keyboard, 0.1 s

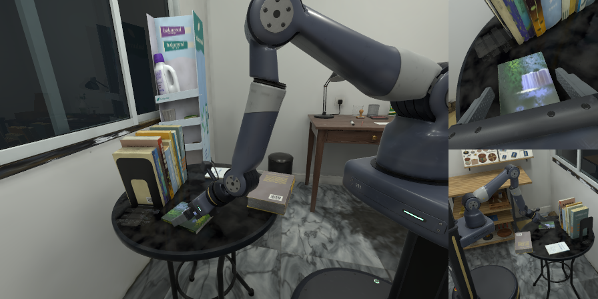R -120 363 529, -69 62 38, 48 0 88, 110. Base. Camera 390, -1 31 95, 100 4 0

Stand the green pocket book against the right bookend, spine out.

> d1 f3
